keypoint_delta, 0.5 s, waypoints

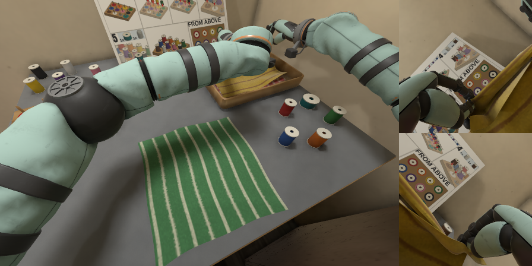R 228 236 553, -22 83 51, -34 -55 76, 0, tips 9 52 97, 17 33 101, 4 61 105. L 64 232 473, -13 82 55, 20 57 -80, 0, tips 18 -46 99, 24 -52 105, 5 -29 99. Base. Head 0 28. Camera 316, 0 80 60, 100 0 0

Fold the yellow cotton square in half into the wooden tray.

R494523515498496506498495505t509519486i497483488m500490497 L491525518497494511498493510t500481486i492520490m501503498 B500500500
